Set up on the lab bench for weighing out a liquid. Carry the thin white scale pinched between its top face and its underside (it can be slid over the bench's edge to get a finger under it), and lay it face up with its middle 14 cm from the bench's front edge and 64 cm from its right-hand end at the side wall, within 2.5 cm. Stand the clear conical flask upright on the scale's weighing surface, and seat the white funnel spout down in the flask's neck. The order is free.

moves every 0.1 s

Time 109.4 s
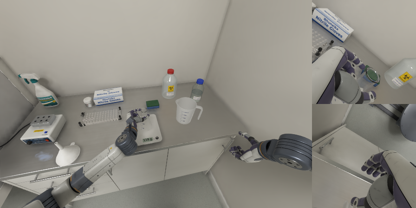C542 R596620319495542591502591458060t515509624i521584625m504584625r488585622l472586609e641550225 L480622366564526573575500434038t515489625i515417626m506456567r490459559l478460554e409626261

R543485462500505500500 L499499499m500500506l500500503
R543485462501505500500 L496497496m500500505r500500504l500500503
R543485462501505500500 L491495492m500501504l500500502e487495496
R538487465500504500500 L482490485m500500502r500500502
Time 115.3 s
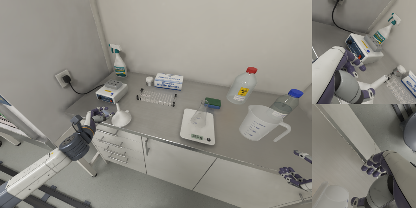C542 R625611294504541591498591459060t515509624i521584625m504584625r488585622l472586609e625510204 L439607355564526573575500434026t515481625i515425625m506456574r490460566l479461560e375603240

hold
hold
hold
hold
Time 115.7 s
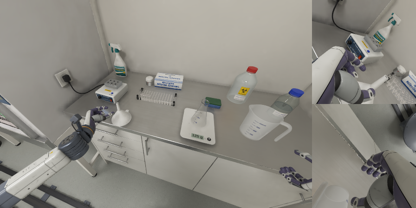C542 R625611294504541591498591459060t515509624i521584625m504584625r488585622l472586609e625510204 L439607355564526573575500434026t515481625i515425625m506456574r490460566l479461560e375603241

L500501500
L501503501
L504505503
L508509507
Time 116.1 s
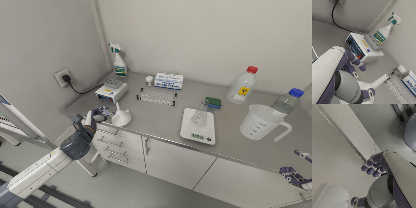C542 R625611294504541591498591459060t515509624i521584625m504584625r488585622l472586609e625510204 L440608355563526573575500434026t515481625i515425625m506456574r490460566l479461560e376604241

L513513512
L515515515t500494500i500505500
L516513515
L513509513t500494500i500505500
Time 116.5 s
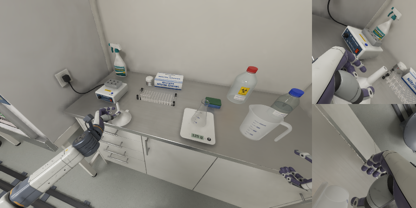C542 R625611294504541591498591459060t515509624i521584625m504584625r488585622l472586609e625510204 L445613360564526573575500434021t515477625i515428625m506456574r490460566l479461560e382612245

L510505510t500497499
L505502506t500493499i500507499m500500498r500500498l500500498
Lt500496500i500505500m499500500r500500499l500500499
Li500505500m500500501r499500500
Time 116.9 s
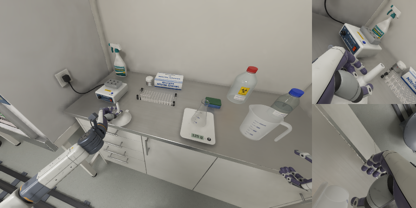C542 R625611294504541591498591459060t515509624i521584625m504584625r488585622l472586609e625510204 L447614363563526573575500434011t515471624i515434625m506456574r490460565l478461559e386614248

Lt500498500i500504500m500500501r500500501l500500501
Lt500497500i500505500
Lt500496500i500505500
Li500505500
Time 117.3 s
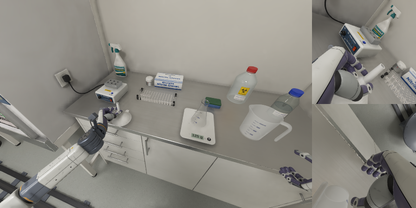C542 R625611294504541591498591459060t515509624i521584625m504584625r488585622l472586609e625510204 L447614363563526573575500434007t515469625i515438626m506456574r490460566l478461560e386614248

Lt500498499i500503499
Lt500493498i501507498m500500498r500500498l501500498
Lt501489496i502510496m500500497r500500497
Lt501489497m500500497l501499497
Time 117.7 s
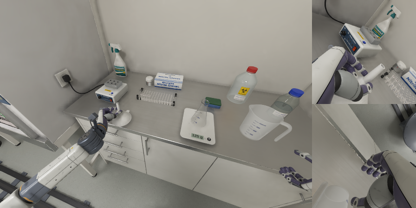C542 R625611294504541591498591459060t515509624i521584625m504584625r488585622l472586609e625510204 L447614363563526573575500434006t515468624i516440625m506456572r490460564l479461558e386614248

Lt501488497i502511497m500500497r500500497
L500497500m500500497r500500497l501500498e496495503
L500492500t501489497m500500497r500500497l500500498e494493505
L502482499502500503500m500500497r500500497l500500498
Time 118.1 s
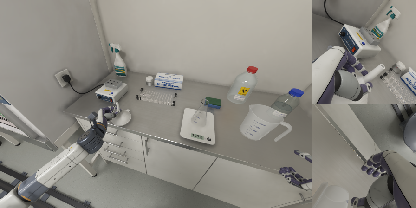C542 R625611294504541591498591459060t515509624i521584625m504584625r488585622l472586609e625510204 L447612363563526573575500434005t515468624i516439626m506456569r490460561l479460555e384613249

L504473496505499507500
L509467493511498513500i501512496m500500497r500499497l500499498
L513466491516497519500
L520469491519496523500m500500497l500499498e514512506
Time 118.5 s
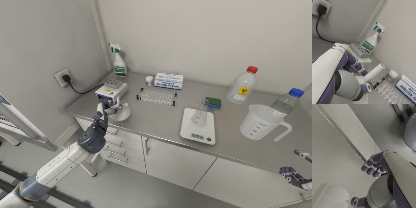C542 R625611294504541591498591459060t515509624i521584625m504584625r488585622l472586609e625510204 L450601361557526578575521437005t515468624i515439626m506456566r490459558l479459553e386614251

L526475492520496525500m500500497r499499498l500499498e518513509
L532481493519496526500
L536486494519497527500
L538488495519497527500m500499499r500498499
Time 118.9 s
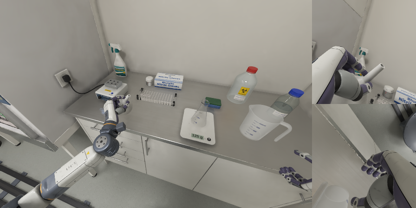C542 R625611294504541591498591459060t515509624i521584625m504584625r488585622l472586609e625510204 L463592358543522588560566454005t515468624i515439626m507456563r490458556l478458551e394620255

L538489495518497528500e521510516
L539488494518496528500e518506518
L538489495519496528500e516503519
L538490495519497527500e515501518
